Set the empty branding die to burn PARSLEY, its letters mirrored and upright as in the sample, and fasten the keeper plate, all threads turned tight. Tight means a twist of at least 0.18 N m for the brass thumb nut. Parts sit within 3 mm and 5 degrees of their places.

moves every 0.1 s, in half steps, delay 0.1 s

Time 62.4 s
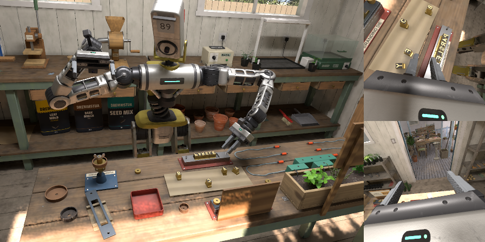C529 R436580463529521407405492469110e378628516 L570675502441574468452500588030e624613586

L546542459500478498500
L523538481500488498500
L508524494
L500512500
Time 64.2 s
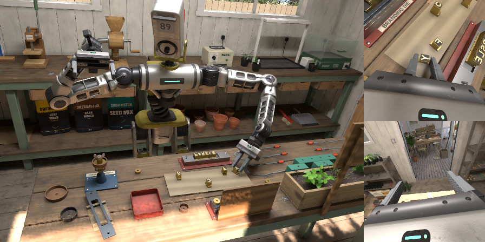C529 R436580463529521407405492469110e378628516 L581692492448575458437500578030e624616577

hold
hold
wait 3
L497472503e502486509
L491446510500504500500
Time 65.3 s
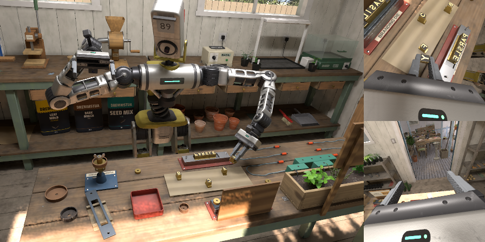C529 R436580463529521407405492469110e379628516 L573677501443575466450501587021e624613586

L444522573500536502500
L464540547502524500500
L482536523502512500500
L494524507
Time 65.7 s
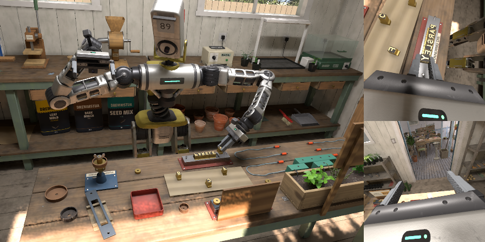C529 R436580463529521407405492469110e379628516 L562682515436575481472500596021e624615587

L500512500
L502506500
hold
hold
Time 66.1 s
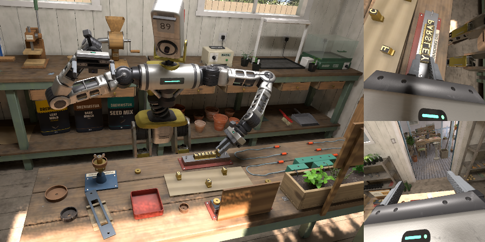C529 R436580463529521407405492469110e379628516 L562685515436575482472500596021e624615586

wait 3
L498502500
L494504499
L494506499
L496508499
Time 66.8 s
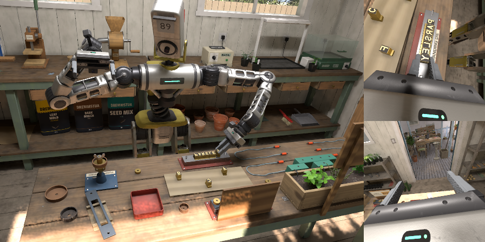C529 R436580463529521407405492469110e379628516 L561686515436575482472500596021e624615586

L500510500
L500510500
L502510500500500500510
L502504500500500500509
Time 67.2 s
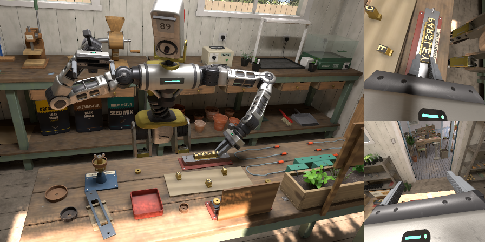C529 R436580463529521407405492469110e379628516 L561688515436574482472500596023e624616584

L500500500
hold
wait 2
R502520490510498502460 L502470499500496498500
R505542477519496505460 L508440492501486496510
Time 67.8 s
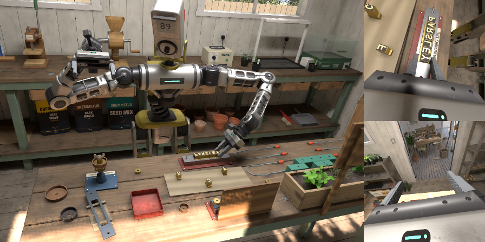C529 R436581462529522407405492468110e379628516 L561687515436575482472500596030e624616584

R506562466529496509460 L525432479504462493500
R508578459535494510485 L541438466507440487500
R510588457539494511500 L548452462509428486500
R510590455540494513500 L550468462511426488500
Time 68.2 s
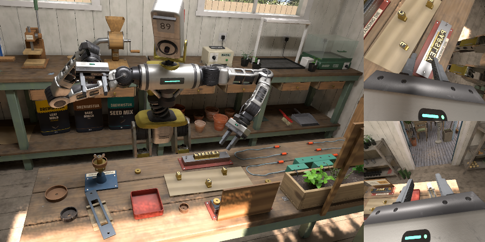C529 R438596454531544416407494463056e378627517 L568673510451580465442500581040e623614593

R509576463534494512500 L544482469510436492500
R502562472527496508500e499474496 L534488475510446494500
R502556474525498508500e519516461 L532492479510452494500
R506566466528496511500 L538494476512444494500
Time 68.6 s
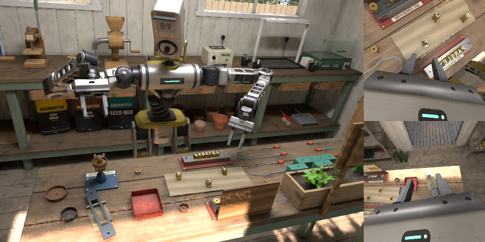C529 R439612447529566431409496458056e375618519 L577669504476585454412500547040e623613593

R509580463534494514500 L546494472515432495500
R509590461538494515500 L550494471517426498500
R508590459538496515500e527518465 L549496472518424500500e498470436
R507590461535496516500e551526448 L549498474518422502500e495466433
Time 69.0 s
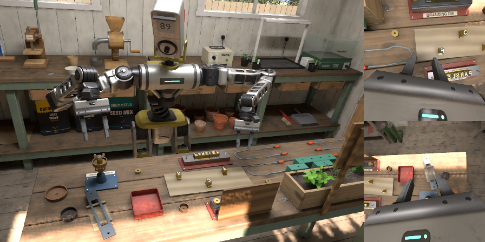C529 R441630438523585452411498454056e384626506 L587668498501591459400500498040e624611584

R505588462535496516500 L547500474518422504500e493474435
R506592464535496516500 L545504473517424508500
R504588464531496517500e550510460 L543504475514424509500
R503590468529496517500e550504462 L542508477514424509500
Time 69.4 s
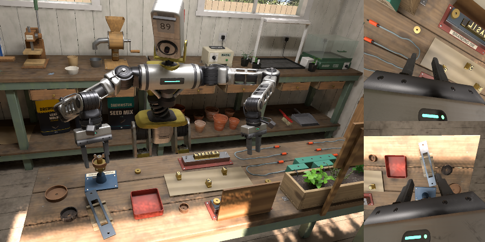C529 R442650430513597477413500450056e396631495 L598668492516596477418499442040e623605570

R503590468527496515500e553508465 L541510475512426511500
R502586474522498511500e552516471 L539514474509426514500
R503578480516498510500 L539516474507424516500
R501564488509498506500 L537522474504424517500
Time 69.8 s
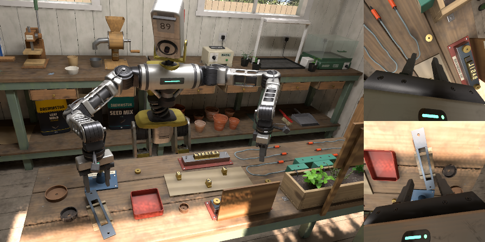C529 R443670424502600497415500448056e408633488 L607671487514599494463500407040e620604559

R499548494503500503500 L537530472502426517500
R500530498 L533544473501432515500
R500516500500500500500 L528558476499442512500
R500508500 L518556484498464508500
